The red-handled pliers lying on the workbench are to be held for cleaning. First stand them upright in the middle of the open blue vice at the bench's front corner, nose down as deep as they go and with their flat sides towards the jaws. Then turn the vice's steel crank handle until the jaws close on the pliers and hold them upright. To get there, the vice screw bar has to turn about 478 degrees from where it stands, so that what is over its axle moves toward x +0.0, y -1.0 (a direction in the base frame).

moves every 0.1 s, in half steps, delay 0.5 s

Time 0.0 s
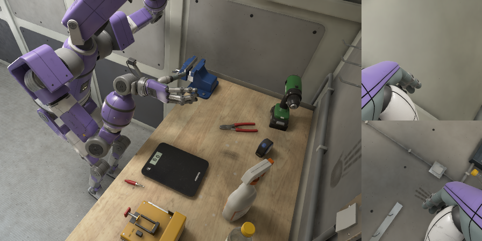C546 R513621412595488530529487405096t515488623i521606624m504606625r487607622e429697404 L529577527593503462465542417096t515512623i521394624m504394625r487393622e468636580

hold
Lm500502500
Li498500500m500519499r500511501
R500500500 Li496500500m500544485r500542494
Li495500500m502556462r502564467
L500500500m502543456r503552448
Li498500500m502519468r503525455
Lr501503475
Lm500501494r500500492
Li499501500m500500495r500500496
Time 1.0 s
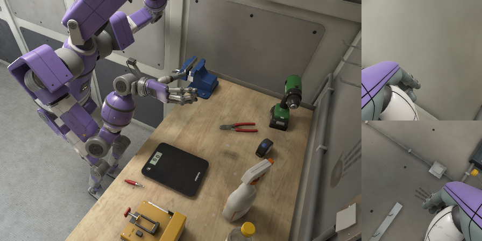C546 R513621412595489530529487405096t515488623i521606624m504606625r487607622e429697404 L529577527593503462465542417081t515512623i518394624m504437611r488435615e468636580

L510514497506502498500t500499500
L524536495516506497500t500489503i500510503m500500497r500500497
L540562486530512495500t500497501i500502501m500500499r500500499
L552580472540514494500
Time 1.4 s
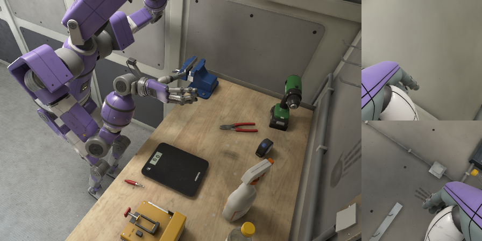C546 R513621412595489530529487405096t515488623i521606624m504606625r487607622e429697404 L529577527593503462465542417072t515512623i516395624m506456578r490459568e468636580

L558586456548514492500
L556580442550514491500e483556493
L552570430550514491500e487514504
L553566419550516491500e498482507
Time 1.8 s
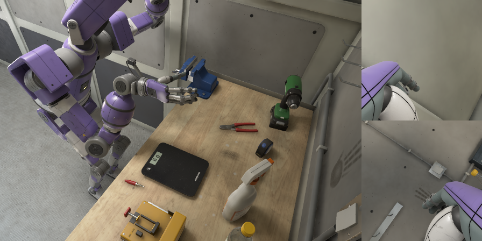C546 R513621412595489530529487405096t515488623i521606624m504606625r487607622e429697404 L534584525591505458462552424062t515506625i515401626m506456574r490460565e471649578

L551554420545516491500e509458508
L549548420541516492500e518440505
L547544425539514492500e527456494
L548546425540516494500e540494473
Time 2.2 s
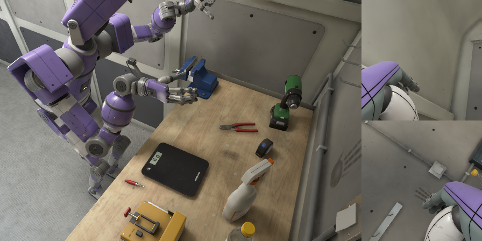C546 R513621412595489530529487405096t515488623i521606624m504606625r487607622e430697404 L546601513587516453459578452066t515509624i515398625m506456574r490460566e469662576

L554550421543518496500e550514458
L557554418543520496500e551512453
L556560416544520495500e550500452
L552566422545520497500e547486455
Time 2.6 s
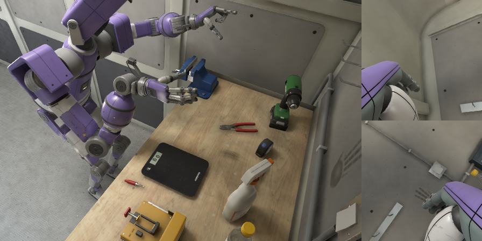C546 R512621412595488530529487405096t515488623i521606624m504606625r487607622e429697405 L556613496583526451461591483066t515509624i515398625m506456574r490460566e472653576

L547572425546520501500
L541578427549522502500
L533578429549520502500
L524580432551520502500
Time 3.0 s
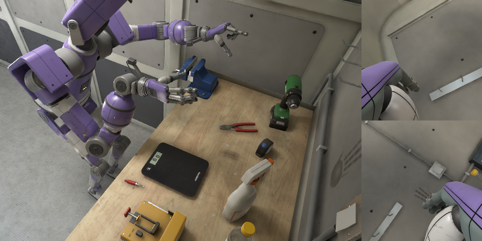C546 R513621412595489530529487405096t515488623i521606624m504606625r487607622e430697405 L567626479578539451465592518066t515509624i515398625m506456574r490460566e483656566

L515582433552518501500
L508580435555518502500
L499578435557518502500
L492570440559518501500e529430424
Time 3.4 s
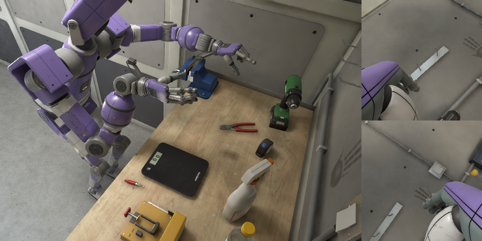C546 R513621412595489530529487405096t515488623i521606624m504606625r487607622e430697405 L576646461570558458472576558066t515509624i515398625m506456574r490460566e492649557

L483566444559516501500e526440419
L479550450556512500500
L477542457552510499500
L479528466541508498500
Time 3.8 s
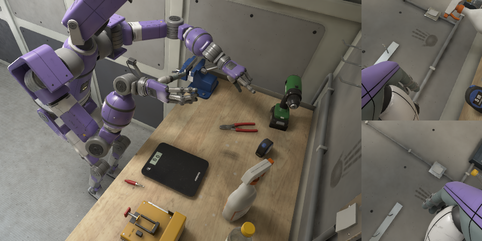C546 R513621412595489530529487405096t515488623i521606624m504606625r487607622e430697405 L577663447565572475482546587066t515509624i515398625m506456574r490460566e500636544

L485520477529506500500
L493510490515502500500
hold
hold
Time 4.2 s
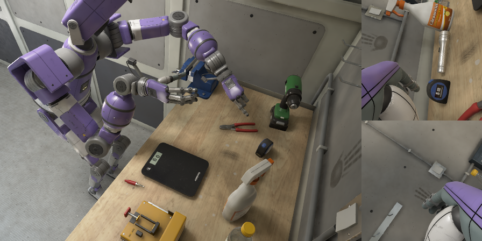C546 R513621412595489530529487405096t515488623i521606624m504606625r487607622e430697405 L573673439564577496489514598066t515509624i515398625m506456574r490460566e504626528

hold
L504512501t500494500i500505500
L511526501t500489500i500511500
L518542503t500488500i500512500
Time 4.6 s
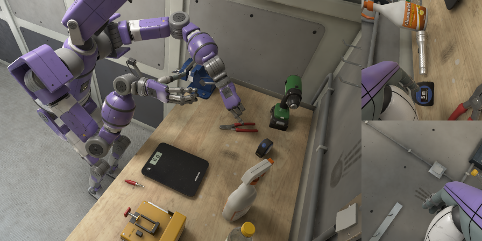C546 R513621412595489530529487405096t515488623i521606624m504606625r487607622e429697405 L571676436564576505492500600066t515509624i515398625m506456574r490460566e505625522

L523550506t500495500i500503500e505524488
L525554505t500490500i500510500m500500499r500500499e504522484
L524552503t500497500i500503500m500500501r500500501
L521552502t500489500i500510500m500500499r500500499
L520552504t500501500i500498500m500500501r500500501
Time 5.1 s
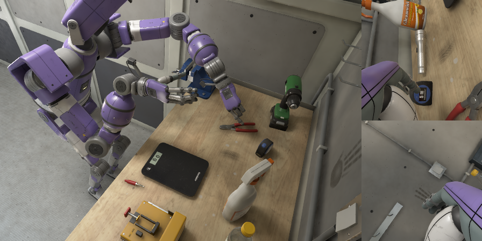C546 R513621412595489530529487405096t515488623i521606624m504606625r487607622e429697404 L573679436564577505492500600054t515501625i515407625m506456574r490460566e505628521

L518540503
L511528501
L504514501
L502504499
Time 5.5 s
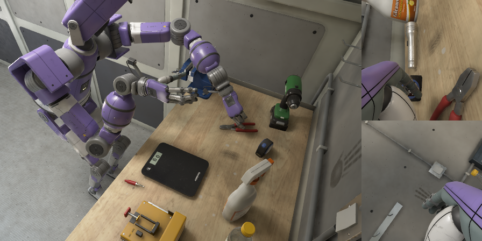C546 R513621412595489530529487405096t515488623i521606624m504606625r487607622e430698404 L578691437564577505492500600042t515492625i515415625m506456574r490460566e506633517

hold
hold
Lt500498500i500502500
Lt500496500i500504500
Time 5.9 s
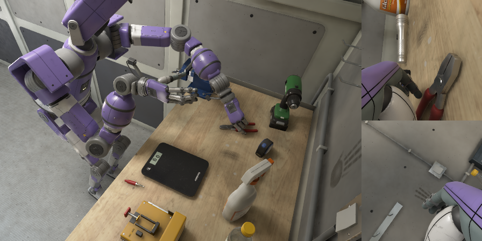C546 R513621412595489530529487405096t515488623i521606624m504606625r487607622e430698404 L581698438564577505492500600043t515493625i515413626m506456574r490460566e506638515

Li500504500
Lt501496500i500505500
Lt501497500i500505500
Lt501497500i500505500
L500502500t501496500i500505500
Li500505500
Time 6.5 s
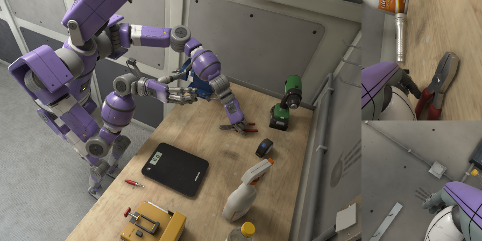C546 R513621412595489530529487405096t515488623i521606624m504606625r487607622e430698404 L581698438564576505492500600040t514491625i515416625m506456574r490460566e506638515

Lt501496500i501500500
Lt501496500
Lt501496500i500499500
Lt501498500i500504500
Lt501494499i501510499m500500498r500500498
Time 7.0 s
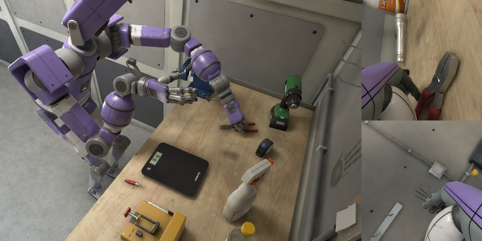C546 R513621412595488530529487405096t515488623i521606624m504606625r487607622e430698404 L581698438564576505492500600034t514487624i515421626m506456574r490460566e506638515

Lt502488499i502515498m500500497r500500497
Lm500500497
Lt501486498i501514498m500500497r500500497
Li501514498m500500497r500500497
Lm500500497
Lt502487498m500500497r500500497
hold
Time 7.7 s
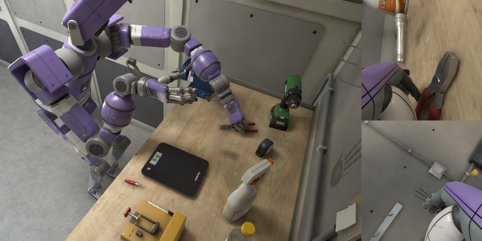C546 R513621412595489530529487405096t515488623i521606624m504606625r487607622e430698404 L581698438564576505492500600031t514485624i515423625m506456572r490460564e506638515

Lm500500497r500499497
hold
Lm501500497r500499498
hold
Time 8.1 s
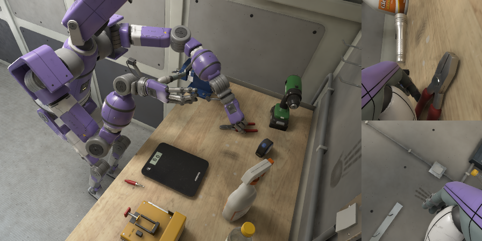C546 R513621412595488530529487405096t515488623i521606624m504606625r487607622e430698404 L581698438564576505492500600030t514485624i515423625m506456568r490460560e506638515

Lm500499498r500499499
hold
hold
Lm500499499r500499499
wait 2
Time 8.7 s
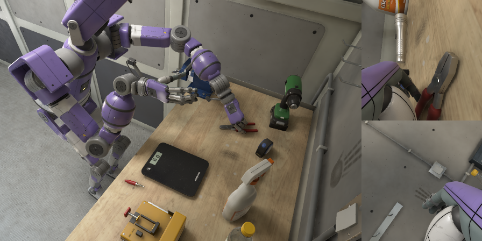C546 R513621412595488530529487405096t515488623i521606624m504606625r487607622e430698404 L581698438564576505492500600031t514485624i515423625m506456563r490458557e506638515

L492500507500496513500
L481498512499492523500
L468498520496488535500
L459498525494486543500
L456498526492484550500
L457498525490484551500
L457500525488484550500e496500522
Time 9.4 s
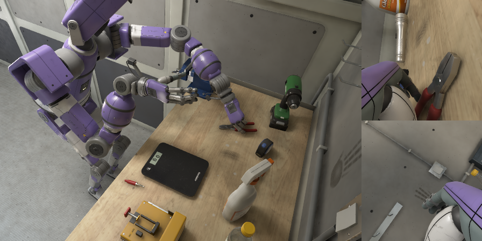C546 R513621412595489530529487405096t515488623i521606624m504606625r487607622e430698404 L579698439558581506489500599031t514485624i514423625m506455563r490457556e506637516

L456500528488484550500e498504521
L455502530488484550500e494510529
L457504530485484548500
L461504529484484544500
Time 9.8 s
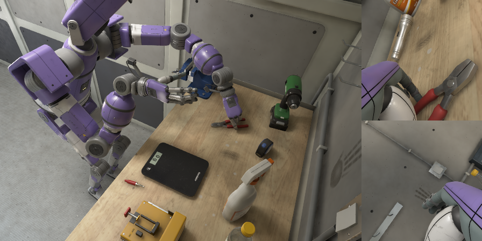C546 R513621412595489530529487405096t515488623i521606624m504606625r487607622e430698404 L568698445523597505477500597031t514484624i514422625m506455562r490457556e506637520

L466504525486486538500
L471504521490490530500
L477504515492494521500
L488504508495496512500
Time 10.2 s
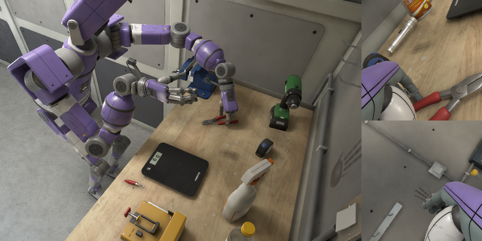C546 R513621412595489530529487405096t515488623i521606624m504606625r487607622e429697405 L558698450492600497467500594030t514484624i514422625m506455562r490457556e505639526

L497504503
hold
hold
Lt502486498i502518497
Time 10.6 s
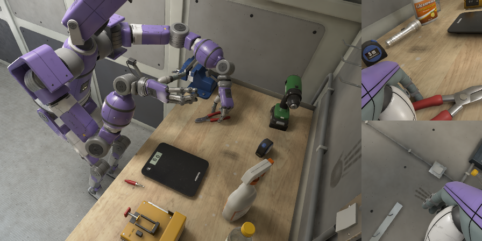C546 R513621412595489530529487405096t515488623i521606624m504606625r487607622e429697404 L552698453471595487459500591030t514484624i515422625m506455562r490457556e504642532

L500502500t502477496i503526494m500501501
Lt502475495i503528493
Lt503474495
L502500499i504528493
L502496499m500499499
L502478499
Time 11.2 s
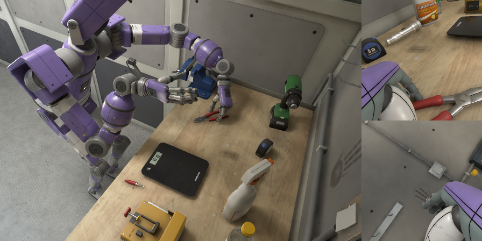C546 R513621412595488530529487405096t515488623i521606624m504606625r487607622e429697405 L551698454469594486459500591029t514484624i514423625m506455563r490457556e504642532

L501452504499500498500
L503426518498508486500e495462525
L505414536498518473500e487458541
L501412546496522466500e479466556
L498416549495524462500e475472562
L494420548494524460500
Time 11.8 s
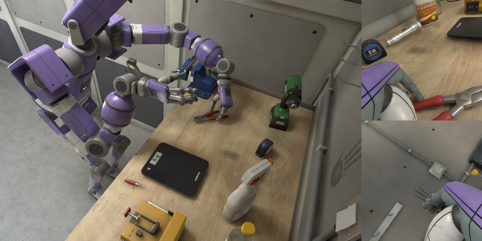C546 R513621412595489530529487405096t515488623i521606624m504606625r487607622e430697405 L551693454469594486459500591030t514484624i516424626m506455562r490457556e504640533

L489420547494522460500
L485416546494520458500
L479422548494520458500
L475426549494520458500
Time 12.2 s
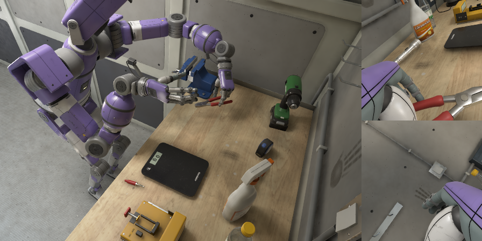C546 R513621412595488530529487405096t515488623i521606624m504606625r487607622e430698404 L552675463491599486474511596030t514484624i516424626m506455562r490457556e500633544

L472430552494518458500
L469434555496516457500
L465440558496516457500
L460448562495516456500
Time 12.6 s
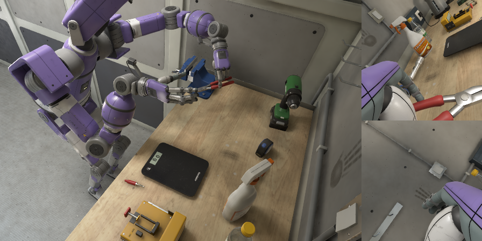C546 R513621412595488530529487405096t515488623i521606624m504606625r487607622e430698404 L550658473519596481494520598030t515484624i516424626m506455562r490457556e492630557

L455458566495516456500
L452468571497516455500
L452480571499514456500
L451494573499514456500
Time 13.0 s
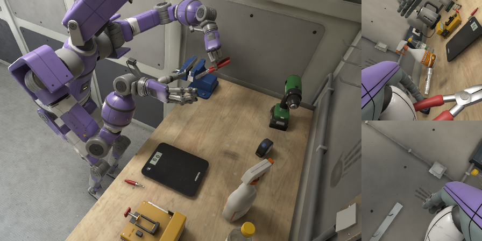C546 R513621412595488530529487405096t515488623i521606624m504606625r487607622e430698404 L545644484546585473514523596030t515484624i516424626m506455562r490457556e481632571

Re498500501 L451502573499516456500e403542538
L457508565498514459500
L463514557497512463500
L473514543498510471500
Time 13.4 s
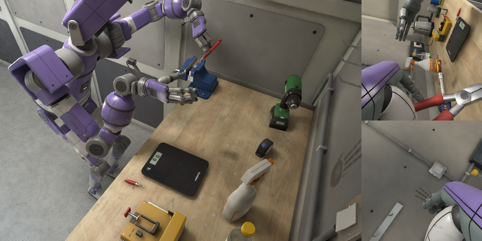C546 R513621412595488530529487405096t515488623i521606624m504606625r487607622e430698404 L536636499568564465531517593030t515484624i516424626m506455562r490457556e464637583

L484510530498508480500
L494504514499504490500
hold
L500500500
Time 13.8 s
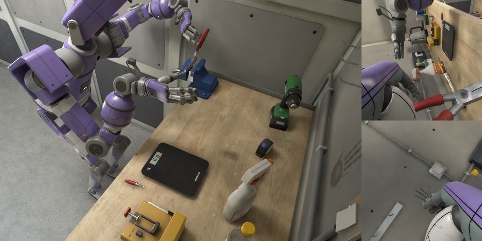C546 R513621412595488530529487405096t515488623i521606624m504606625r487607622e430698404 L526637513581540457544507590030t516484625i516424626m506455562r490457556e443646590

hold
L498502501
L496504501498498492500
L494508502495496485500
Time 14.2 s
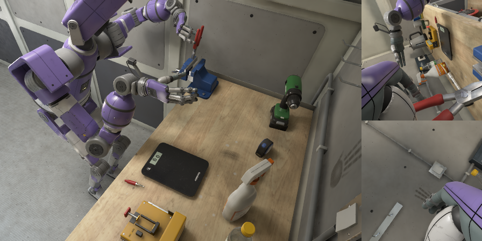C546 R513621412595489530529487405096t515488623i521606624m504606625r487607622e430698405 L524638517583532454547503588030t516484625i516424626m506455562r490457556e438650590

L494510502494494481500
L494512502495496483500
L496518501497498489500
L498524501
L499532502
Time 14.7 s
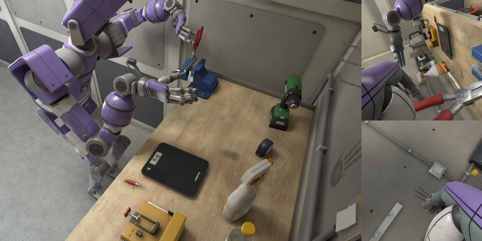C546 R513621412595489530529487405096t515488623i521606624m504606625r487607622e430698405 L524639517586525455546502589030t516484625i516424626m506455562r490457556e436652590

L498542501
L496548501
L496548501
L498546501
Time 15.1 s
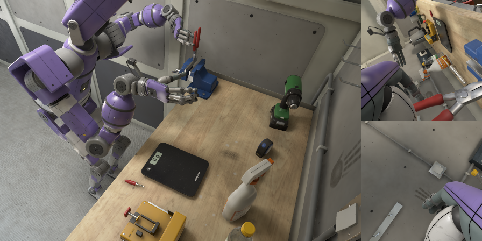C546 R513621412595489530529487405096t515488623i521606624m504606625r487607622e430698405 L523642517588518456545501590030t516484625i516424626m506455562r490457556e431657589

L498538501
L499530502
L500522500
L500512500
